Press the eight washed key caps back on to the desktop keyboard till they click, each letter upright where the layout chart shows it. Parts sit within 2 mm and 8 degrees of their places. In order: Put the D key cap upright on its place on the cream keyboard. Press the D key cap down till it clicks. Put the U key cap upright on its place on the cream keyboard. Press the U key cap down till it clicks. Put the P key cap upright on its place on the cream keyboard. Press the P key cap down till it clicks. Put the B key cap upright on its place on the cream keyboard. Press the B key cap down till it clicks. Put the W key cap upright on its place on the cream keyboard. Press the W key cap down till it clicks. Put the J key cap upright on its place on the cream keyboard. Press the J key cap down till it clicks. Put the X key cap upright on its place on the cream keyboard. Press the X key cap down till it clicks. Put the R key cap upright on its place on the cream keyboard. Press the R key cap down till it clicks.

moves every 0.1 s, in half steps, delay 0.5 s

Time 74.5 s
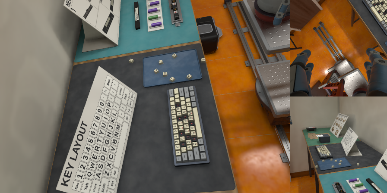C555 R576599362506595471416521550126t518426647i518574647m482574647r482426647e602516467

hold
R499510488496500498500t500504500i500496500m500496500r500504500
R498526471488502497500t500507500i500493500m500493500r500507500
R490544452479504497500t500510500i500490500m500490500r500510500
R483556440472506499500t500510500i500490500m500490500r500510500
R470566439471512502500t500509500i500490500m500490500r500510500
R456568446469518506500t500506500i500490500m500490500r500510500
R445568461473522512500t500505500i500489500m500489500r500511500
R436566476478524516500t500505500i500489500m500489500r500511500
R430562491482526521500t500507500i500489500m500489500r500511500
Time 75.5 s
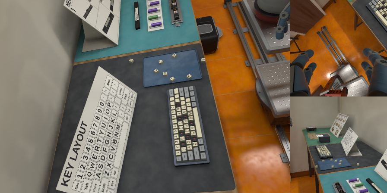C555 R574607353507591459417529549110t518437647i518563647m482563647r482437647e600516461

R425560507488528523500t500508500i500489500m500489500r500511500
R426556520492528523500t500508500i500489500m500489500r500511500
R427554533496528524500t500508500i500489500m500489500r500511500
R428550545502528525500t500508500i500488500m500488500r500512500
R430548555508528527500t500508500i500488500m500488500r500512500
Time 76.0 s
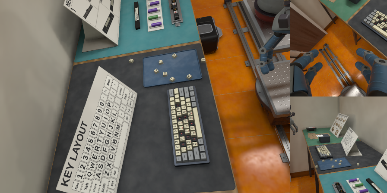C555 R559624343488579441424531557084t518447647i518547647m482547647r482453647e595517450

R437542560510526526500t500509500i500489500m500489500r500511500
R442536564511524524500t500510500i500494500m500494500r500506500
R453526558511520520500t500511500i500496500m500496500r500504500
R467520545509514515500t500511500
R481512529507508509500t500504499i500493498m500493498r500507498
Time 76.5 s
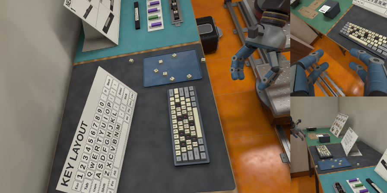C555 R539637352457573446435517574054t518460647i518530647m482530647r482470647e591519441

R493504512502504505500t500510496i500483494m500483494r500517494
Rt500502500i500501500m500501500r500499500
hold
hold
R479506513500510500500
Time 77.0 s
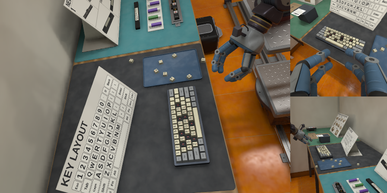C555 R528643366439568460445501584031t518475647i518522647m482522647r482478647e588521436

R447514531500522500500
R424522545499532502500
R416526553499538502500
R413532554501540503500
R412536556501540503500
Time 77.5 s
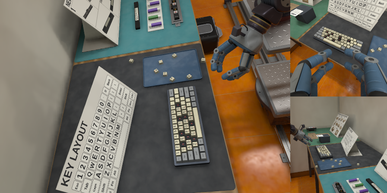C555 R527644367437568462448500586029t518477647i518522647m482522647r482478647e587521436

R413540554501538503500
R412540556499538502500
R413542554499540502500
R414544552501538503500
R420544548501536503500
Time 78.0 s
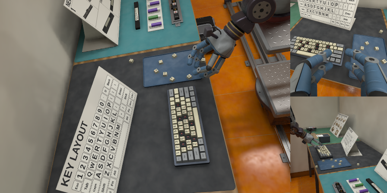C555 R504651381428567484478500598029t518477647i518523647m482523647r482477647e575526427

R428544545501532503500
R449532532501522503500
R477514514500510500500
R497500503
hold
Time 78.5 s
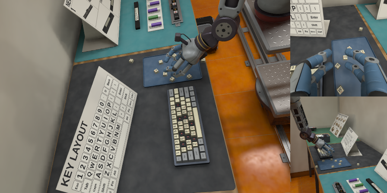C555 R482663396426566510513500599029t518477647i518523647m482523647r482477647e557536420

hold
R503508499500502500500
R507522499t500501500i500499500m500499500
R507528499502502501500t500504500i500496500m500496500r500504500
R504526500t500506500i500495500m500495500r500505500
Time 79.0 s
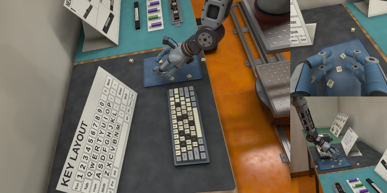C555 R475667401427566517523500597029t518477647i518523647m482523647r482477647e551540418

R503520499t500506500i500495500m500495500r500505500
R500514500t500506500i500495500m500495500r500505500
R500506500t500505500i500495500m500495500r500505500
R500504500t500505500i500495500m500495500r500505500
Rt500505500i500495500m500495500r500505500
Rt500505500i500495500m500494500r500506500
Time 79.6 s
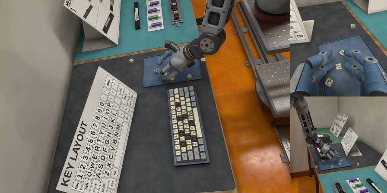C555 R476672401427565519524499597021t518482647i518519647m482519647r482481647e549544414

Rt500505500i500495500m500497500r500506500
Rt500505500i500495500m500499499r500501499
R500502500i500494500r500500499
R500494500t500502499i500497499m500493498r500506498
R500478500t500504497i500494496m500490497r500510497
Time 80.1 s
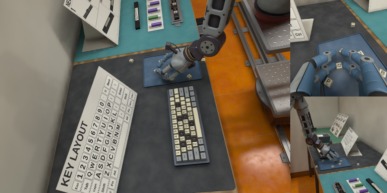C555 R476673401427565519524499597006t518490647i518512647m482515647r482486647e549545414

R500464500i500494496
R500470500m500491497
R500486500
hold
hold
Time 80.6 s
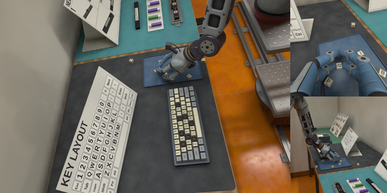C555 R476672400427565519524499597000t518494647i518508647m482515647r482486647e549544414

R504494482500488500500t500503499i500495498
R509486465500476500500i500496498m500492497r500508497
R512482453500468500500t500502500i500497499m500493498
R512482448498464499500t500502499r500507498
R513482445498460499500i500497499m500494498
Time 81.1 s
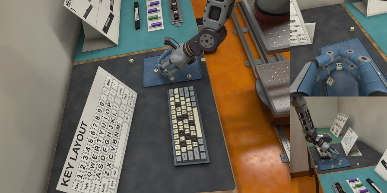C555 R476667400427566519524499597000t518495646i518507646m482514647r482488647e552541417

R513486445500460500500i500497499
R513492445500460500500r500506498
R513494445500460500500
R513496445500460500500m500494498
R513500445498460499500i500498499
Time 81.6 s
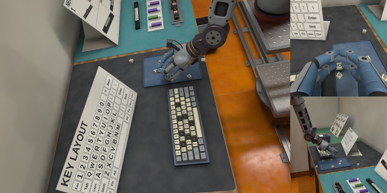C555 R479663389425566500499500600000t518494646i518508646m482514647r482487647e556537419

R513500445498460499500
R513500445498460499500t500501500
R513500445500460500500
R511500444500460500500
R512498442498460499500t500502499
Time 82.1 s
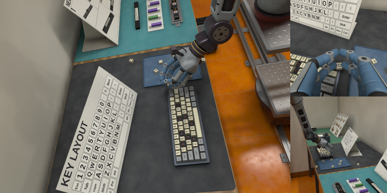C555 R483661373430566473464499593000t518494646i518508646m482514647r482487648e557536420

R513500445498460499500
R513500445498460499500
R513500445500460500500
R513500445500460500500
R513504445498460499500
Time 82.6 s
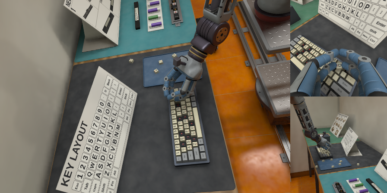C555 R486661358444566450433499574000t518494647i518508646m482514647r482487648e554538420

R514506443498460499500
R514508443500458500500
R514508443500458500500
R512510448500462500500
R512510457500468500500
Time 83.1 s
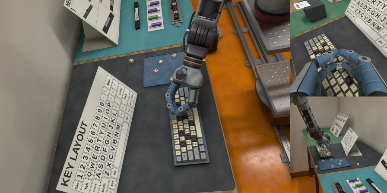C555 R490661342465566433411500546000t518494646i518508646m482514647r482487648e549541418

R510508467500474500500
R505504483
R501500494
hold
hold
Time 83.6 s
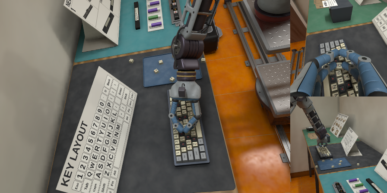C555 R494664328491566425401500512000t518494646i518508646m482514647r482487648e543549413

hold
R500506500500496500500
R500510500500492500500
R499512502
R499510502498496499500
R500508500
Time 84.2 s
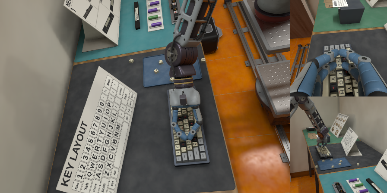C555 R496664324497566425400500503000t518494646i518508646m482514647r482487648e542551412

Rt500501499m500495498
Rt500497500i500502500m500498499r500502498
R500500500t500489500i500509500m500504499r500495499
R497498501501500503500t500484500i500514500m500508499r500490499
R493494501500500504500i500513501m500508500r500490500
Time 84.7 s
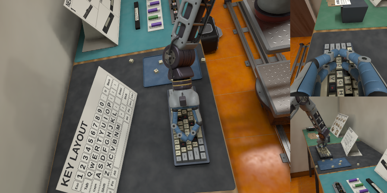C555 R496667324501565424400500499000t518494646i518508646m482514647r482487648e540553411

R486494503500500509500r500493500
R479494504501500513500i500504500r500497500
R481496503499500513500
R486498503500500509500
R491504500500500504500
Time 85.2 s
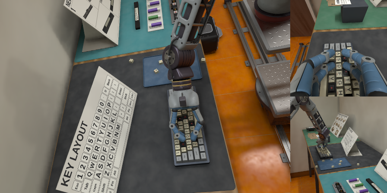C555 R495666324500566424400499499023t518480646i518519646m482520646r482480647e540553411

R496508498
R500510500
R500508500
hold
hold
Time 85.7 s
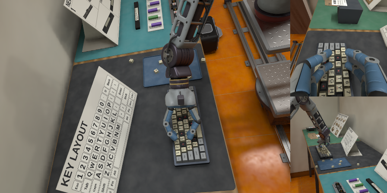C555 R491666325494565425401490499029t518478646i518523646m482523647r482477647e540553412

R490488518500510500500r500500501
R481472538500518500500
R471470557500528500500
R463482569498534499500
R458488576498538499500
R457492577499538497500
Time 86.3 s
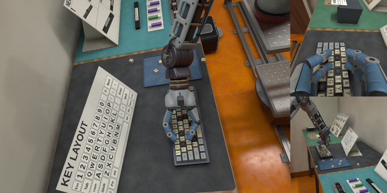C555 R491667325494565424400490499029t518478646i518523646m482523647r482477646e540552412

R457496577499538497500
R457496577498540499500
R459498578498540499500
R460500576498538499500
R457500577498538499500
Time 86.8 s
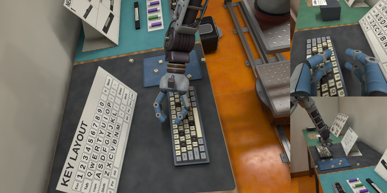C555 R481661342473564428404491528029t518478646i518523646m482523647r482477647e543544422

R458500576498538499500
R457500577498540499500
R457500577498540499500
R457500577498540499500
R460500576498538499500
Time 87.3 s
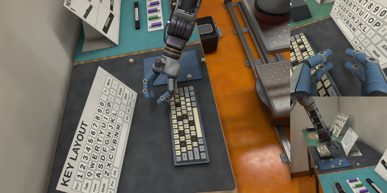C555 R469661363451564440420494559029t518478646i518523646m482523647r482477647e543541428

R459500578498538499500
R457500577497540501500
R457504577499540502500
R458506576500538500500
R458512576498538499500
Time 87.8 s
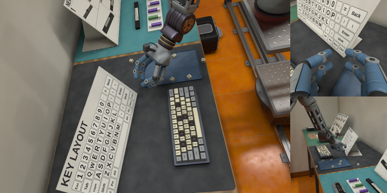C555 R458660385434563460446496584029t518478646i518523646m482523647r482477647e542540433

R459518578497540501500
R459522578499540502500
R461524575499538502500
R466522562499532502500
R476516546499524502500
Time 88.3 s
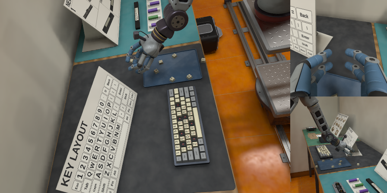C555 R447661406424563484478498597029t518478646i518523646m482523647r482477647e538541437

R487508525
R497504507500504500500
hold
hold
R509510495
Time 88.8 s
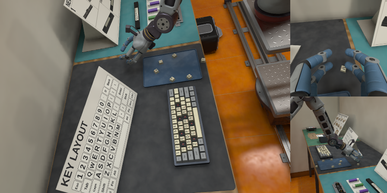C555 R437667426422562508510500600029t518478646i518523646m482523647r482477647e530547438

R519522491i500499500m500498500r500503500
R516528494t500504501i500495500m500495500r500506500
R505526498m500495500
R500520500t500504500i500495500m500495500r500506500
R500512500t500506500i500495500m500495500r500506500
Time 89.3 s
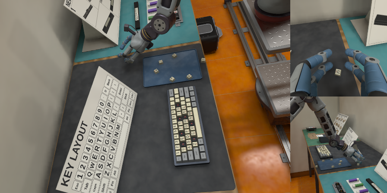C555 R436668428422562510513500599029t518478646i518523646m482523647r482477647e530548438

Rt500506500i500495500m500495500r500506500
Rt500505500i500495500m500494500r500506500
Rt500505500i500495500m500494500r500507499
Rt500505500i500495500m500497499r500505499
Rt500505500i500495500m500499499r500503499
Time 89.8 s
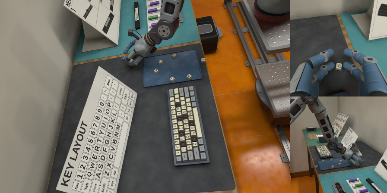C555 R439674427422562510513500599020t518482647i518518646m482518647r482483647e527551436

Rt500505500i500495500
R499496502t500504500i500495500
R499486502t500501499i500499499m500498499r500504498
R500472500t500503497i500495497m500492497r500509496
R500466500t500504498i500494497m500491497r500509497
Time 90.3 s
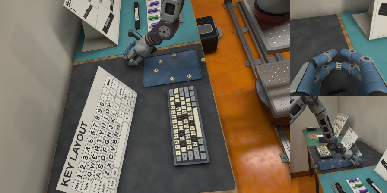C555 R439674426422562510513500599006t518490647i518512647m482514648r482486648e527551436

R500474500
Rr500508497
hold
hold
R510494482500490500500i500496498m500493497r500507497
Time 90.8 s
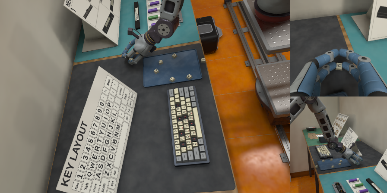C555 R439670427422562510513500599000t518494646i518507646m482515647r482488647e530548437

R522486464500478500500t500502499m500493498r500506498
R532480453500468500500i500497499m500494498
R532480446500464500500r500505498
R536480444500462500500t500502499m500494498
R536484442500462500500t500501499i500497499
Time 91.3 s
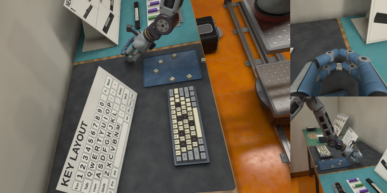C555 R438668427422562510513500599000t518495646i518507646m482514647r482488647e531547437

R536488442500462500500m500495498
R535494441500462500500
R534496443498462499500i500498499
R534498443498462499500
R536500444500462500500r500505499
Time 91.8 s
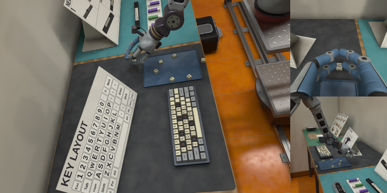C555 R447663412423562486482500598000t518494646i518508646m482515647r482487647e538541438

R536502444500462500500
R534500443498462499500
R534500443498462499500
R536500442500462500500r500505498
R536502442500462500500
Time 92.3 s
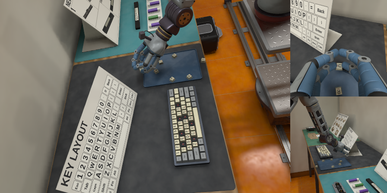C555 R457661396432562461450500587000t518494646i518507646m482515647r482488647e540539438

R534500443500462500500
R534500443500462500500
R534500443498462499500
R535500441499462497500
R536502444500462500500
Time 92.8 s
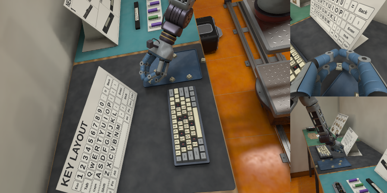C555 R467661379449562440424499565000t518494646i518507646m482515647r482487647e540540436

R536504442500462500500
R534506443500462500500
R535506441500462500500
R534508443498462499500
R533510445498464499500
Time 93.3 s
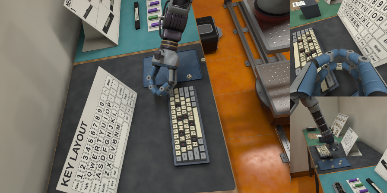C555 R476661363472562427406500535000t518494646i518507646m482515647r482488647e538543432

R526508455500470500500
R522506466500478500500
R512504481500488500500
hold
hold
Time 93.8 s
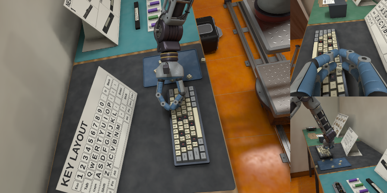C555 R486663348499562421400500501000t518494646i518507646m482515647r482488647e535549425

hold
R500504500500502500500
R500508500500504500500
R500512500500504500500
R500510500
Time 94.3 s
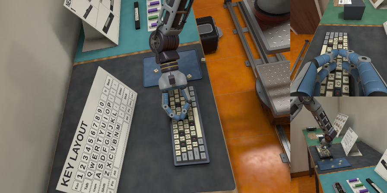C555 R490664342509562422401500488000t518494646i518507646m482515647r482488647e534551422

R500508500
hold
Rt500497500i500502500m500498499r500501499
R500498500t500489501i500510501m500504500r500494500
R502496501499500497500t500484501i500515501m500508500r500490500
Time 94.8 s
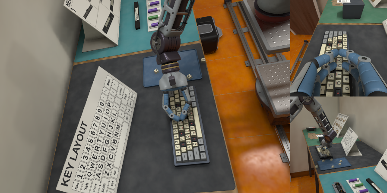C555 R490667342508562422401500490000t518494646i518507646m482515647r482488647e533552421

R505494502500500496500m500508500r500490500
R513494506501500492500i500508500r500494500
R519494506501500487500m500502500
R517498505501500487500
R514500504502500490500
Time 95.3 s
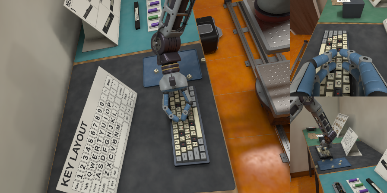C555 R491667342508562422401500490015t518484647i518515647m482518647r482483647e533552421

R508504501501500494500
R504508502
R500510500
R500508500
hold
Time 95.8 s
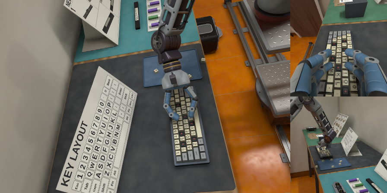C555 R494666343513562422401509490029t518477647i518523647m482523647r482477647e534551422

hold
R498486514502506501500
R494470534502514501500
R490466559501522503500
R485482574503528503500
R484490582504532506500
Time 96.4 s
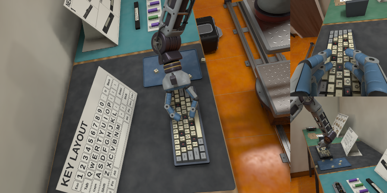C555 R495667343514561422401510490030t518477647i518523647m482522646r482477647e533552422

R484498582504534506500
R483500584505534504500
R483504584505532504500
R484510582505532504500
R484518581505532504500
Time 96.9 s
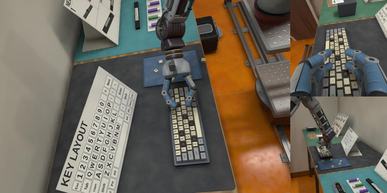C555 R492661355501562422400508505030t518477647i518523647m482523647r482477647e538544429

R485524574505530504500
R486526562505526502500
R491518535504516502500
R499508513
hold
